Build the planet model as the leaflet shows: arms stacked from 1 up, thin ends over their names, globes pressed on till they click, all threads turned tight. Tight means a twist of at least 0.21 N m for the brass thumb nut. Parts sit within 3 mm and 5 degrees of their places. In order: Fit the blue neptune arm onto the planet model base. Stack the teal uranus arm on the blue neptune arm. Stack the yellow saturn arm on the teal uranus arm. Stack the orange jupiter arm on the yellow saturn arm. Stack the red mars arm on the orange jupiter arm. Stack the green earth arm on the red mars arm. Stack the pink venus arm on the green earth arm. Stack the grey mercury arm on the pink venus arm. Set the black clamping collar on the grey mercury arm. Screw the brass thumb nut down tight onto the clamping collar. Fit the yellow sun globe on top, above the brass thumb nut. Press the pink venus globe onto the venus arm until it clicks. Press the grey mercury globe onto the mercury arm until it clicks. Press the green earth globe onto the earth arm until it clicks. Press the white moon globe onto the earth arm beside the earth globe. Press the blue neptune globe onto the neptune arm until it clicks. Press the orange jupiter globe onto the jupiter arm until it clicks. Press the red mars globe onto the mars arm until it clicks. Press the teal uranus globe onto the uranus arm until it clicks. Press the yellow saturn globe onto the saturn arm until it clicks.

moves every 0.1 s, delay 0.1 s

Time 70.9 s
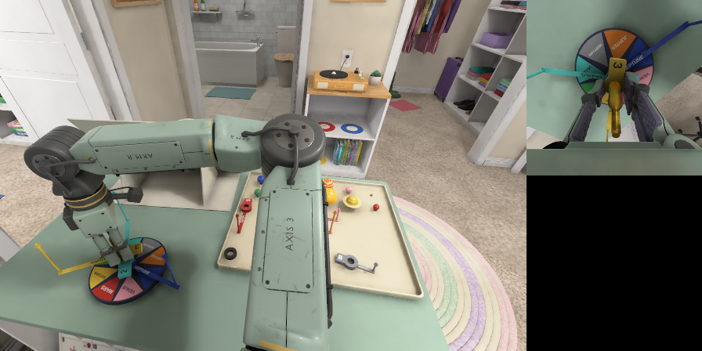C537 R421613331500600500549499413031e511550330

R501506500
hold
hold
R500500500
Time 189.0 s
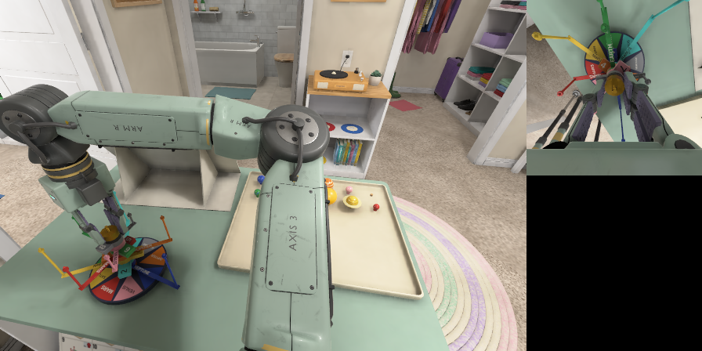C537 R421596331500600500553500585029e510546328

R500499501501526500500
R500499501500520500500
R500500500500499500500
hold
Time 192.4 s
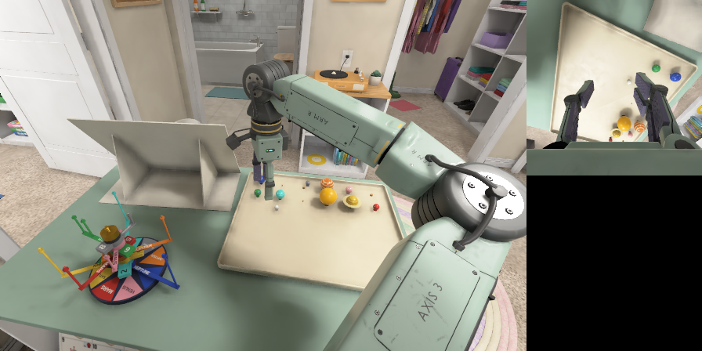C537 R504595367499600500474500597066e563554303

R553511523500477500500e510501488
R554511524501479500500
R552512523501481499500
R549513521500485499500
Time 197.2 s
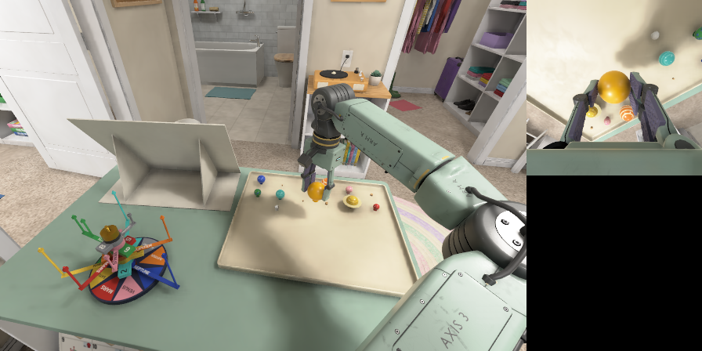C537 R537608377500600501434500575049e573563295

R451483468
R450484470
R448485470
R448485472
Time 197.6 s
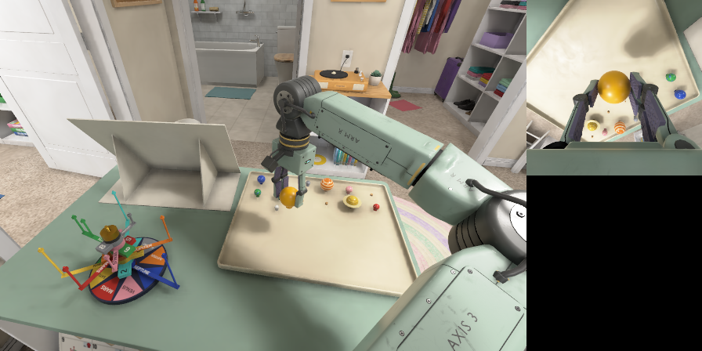C537 R514600361501600500433500574049e572557293

R448486474500499501500
R447485476
R447485476
R446485477
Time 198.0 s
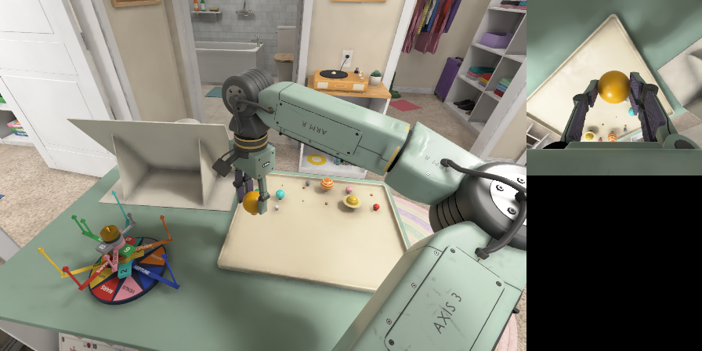C537 R492594350501600501433500574049e566551298

R446486479
R444485481499499501500
R443485482
R444486484e459496528
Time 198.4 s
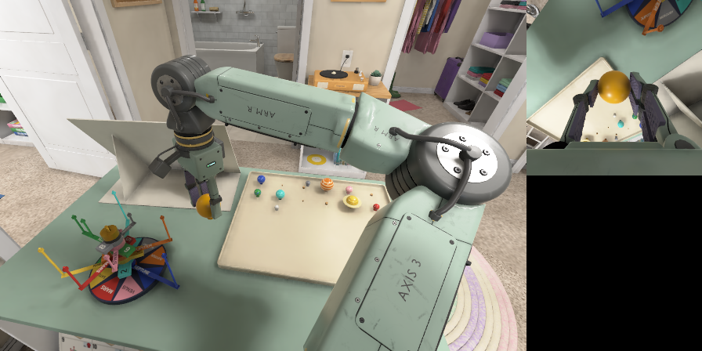C537 R468588341501600500432500573049e553543308

R444486485e456498527
R443487486e453492522
R444487487e450498522
R449490489e452503520
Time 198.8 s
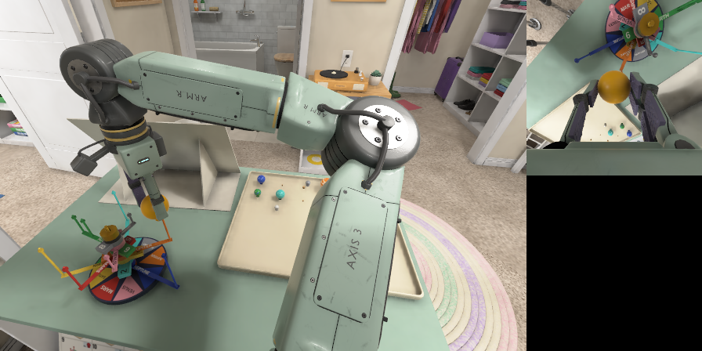C537 R444582335500600500432500573049e533540318

R454493492500499501500
R463495494
R471498496
R481501498
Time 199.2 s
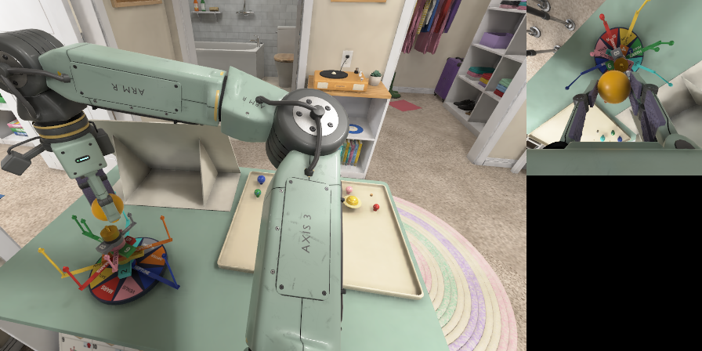C537 R425579331500600500431500573049e514539324

R489503499
R496502499
R499501500
hold
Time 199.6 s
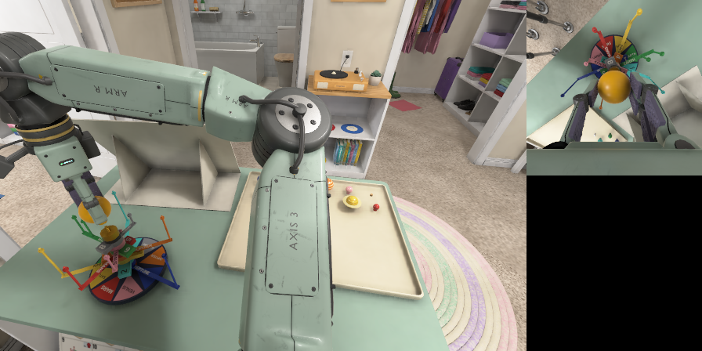C537 R421580331500600500431500573049e509539325

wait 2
R500503500
R500507500
R500510501
R500510501
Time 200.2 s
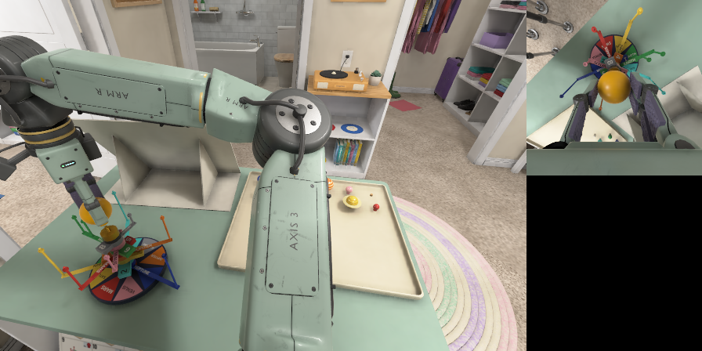C537 R421581331500600500431500573049e509540325

R500509500
R500508499
R500508500
R500508500
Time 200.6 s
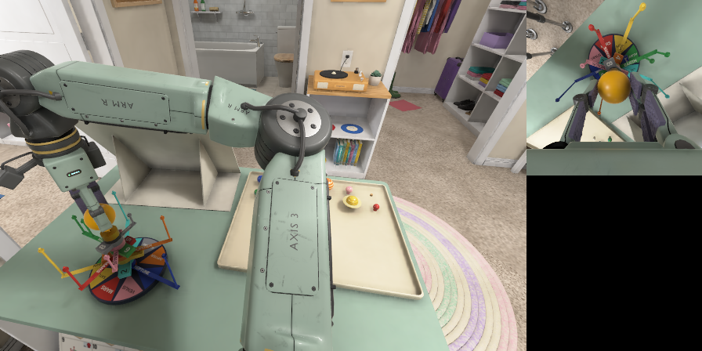C537 R421585331500600500431500573049e510541326

R500509500
R500511500
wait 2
R500512501
R500513501
R500514501
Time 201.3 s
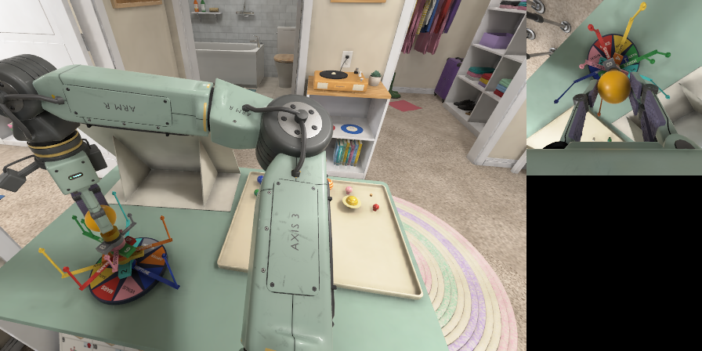C537 R421586331499600501431499573049e510542327

R500515501
hold
hold
R500516501
R500517501
R500518501
R500518501
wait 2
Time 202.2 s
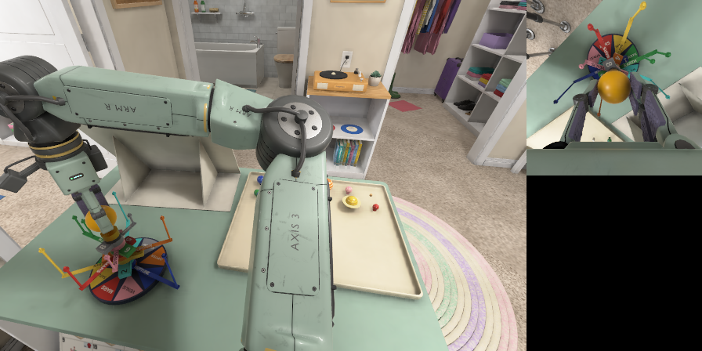C537 R421586331499600501431498573049e510542327

R500509501
R500502501499500499511
R500500501
R500499500
hold
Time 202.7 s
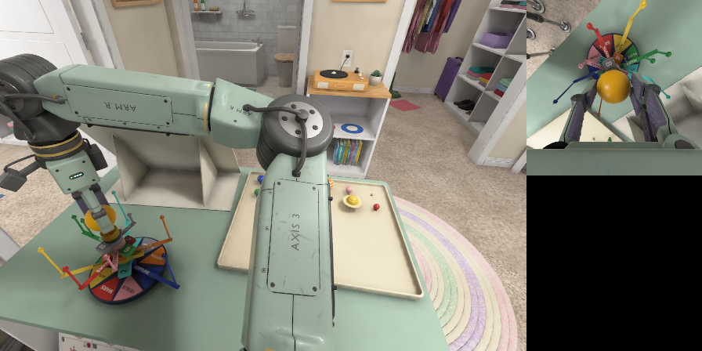C537 R421586331499600500432499573056e510542326

hold
hold
R500495500
R500489500
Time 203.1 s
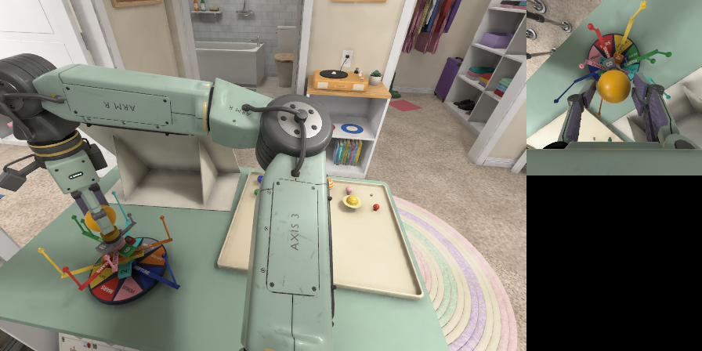C537 R421586331499600500431499573060e510542326

R502481501
R506477503
R515479507
R526485511500499499476
